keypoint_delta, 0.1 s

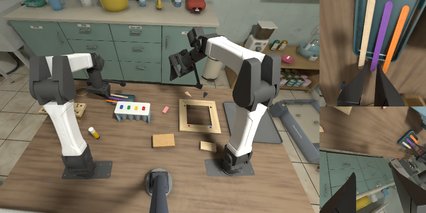R 86 492 555, -60 75 28, -68 -29 -67, 75. L -293 615 526, -14 99 2, -11 0 -99, 20. Camera 637, 0 80 60, 100 0 0

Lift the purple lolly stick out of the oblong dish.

R500500500500500500500500500 L500500500501500506499500497
